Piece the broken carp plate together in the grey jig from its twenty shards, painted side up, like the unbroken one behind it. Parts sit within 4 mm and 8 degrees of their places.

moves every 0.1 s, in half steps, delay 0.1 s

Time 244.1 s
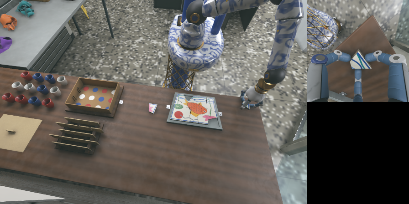C558 R637686361501600500518500402039t500472632i524514633m476514633e627562415

Rt500505500i495497500m504497500
Rm504497500
Rt500504500i495497500m504497500
Rt500499500i499499499m501500499
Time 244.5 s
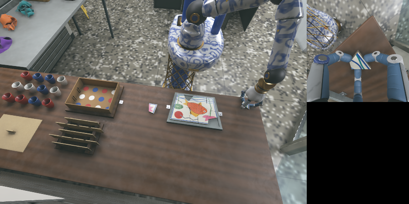C558 R637685361501600500518500402032t500476633i520512634m479512633e627562415

Rt500502498i494496496m506497496
Rt500506496i489493492m511494493
Rt500510495i486492491m513492492
Rt500509495m512493493
hold
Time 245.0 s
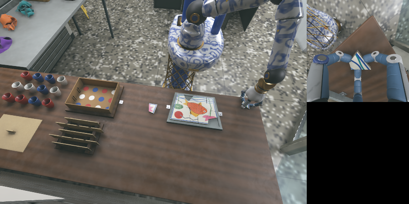C558 R637686361501600500518500402030t500476632i519510632m481511631e627562415

hold
Rt500506497i491496495m508496496
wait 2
R496480500500498500500
R486462502500494500500
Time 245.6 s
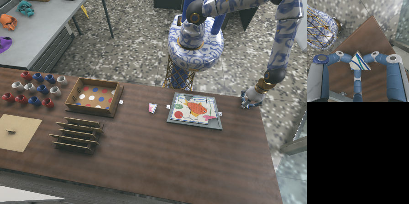C558 R636684361500600500519500402030t500476632i519511632m480511632e626561415

R458454505500480500500
R430460510502464501500
R409470512502452501500i491495495m509495495e449446481
R402482513501444503500t500507496i490494494m510494494
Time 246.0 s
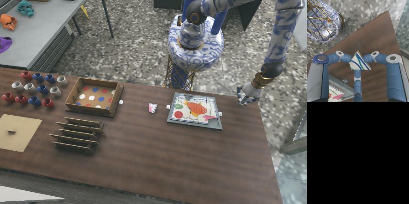C558 R623676363501600500541499409030t500476632i519511632m480511632e618550413

R401492515501440503500t500508495i488493493m511494493
R399496514502438501500t500509495m512493493
R400498512502436501500
R404500514502434501500
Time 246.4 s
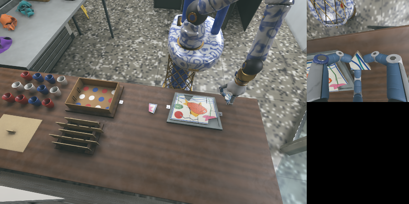C558 R603675366501600500576499435029t500476632i519511632m480511632e603541405

R406500515502434501500
R407498513502436501500
R405498512502438501500e425484471
R402500513502438501500
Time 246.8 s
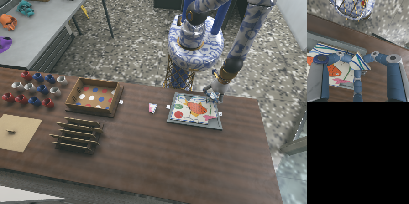C558 R583675368501600500597499476029t500476632i519511632m480511632e585537397

R399502514502438501500
R401504515500442500500
R410504514500452500500
R423506511500462500500
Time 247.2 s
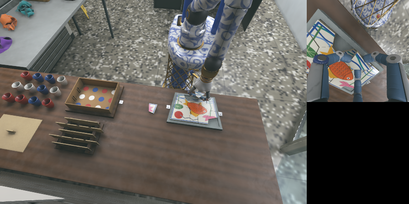C558 R562676371501600500598499517029t500476632i519511632m480511632e566535393

R444510508501476503500
R465514504501486503500
R484510502t500507496i490494495m509494495
Rt500506497i492495496m507495497
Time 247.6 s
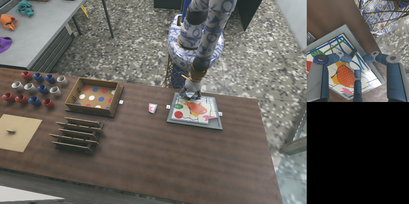C558 R554678372500600500595500530030t500476632i519511632m480511632e558537390

Rm507495496
hold
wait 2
R498500499500502500500
R496502500
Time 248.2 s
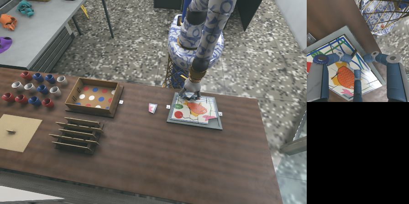C558 R554678372500600500596500529030t500476632i519511632m480511632e558537390

R497504501
R500504500
R500504500
R499504497
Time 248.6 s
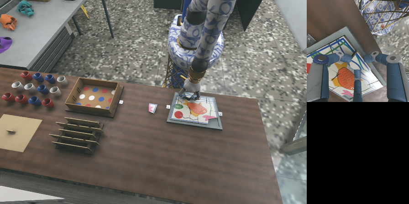C558 R553679372500600500596500529030t500476632i519511632m480511632e558537389

R496504494
R497502492
hold
hold
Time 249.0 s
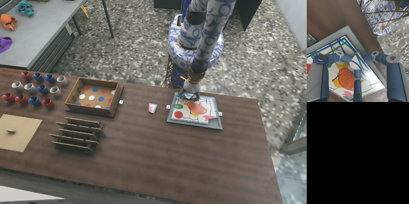C558 R553680371500600500596500529030t500476632i519511632m480511632e558538389

hold
Rt500503498i496497498m504497498
Rt500500501i499500500m501500500
Rt500499500i501500500m499500500
Rt500498500i501501500m499501500
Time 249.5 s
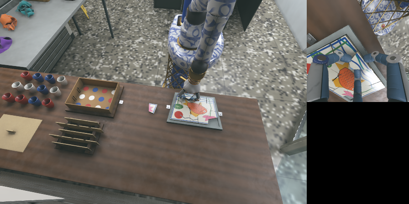C558 R553680371500600500596500529032t500475633i520511633m479511632e558538389

Rt500498499i502501499m498501499
Rt500497499i502501499m498501499
Ri502501500m498501500
Rt500499500i503502500m498502500
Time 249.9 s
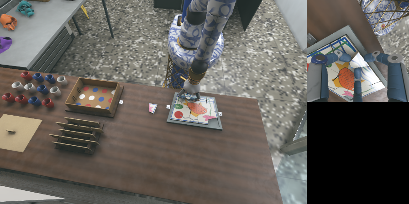C558 R553680371500600500596500529036t500472632i522512632m477512632e558538389

Rt500500501
Rm499501501
hold
hold
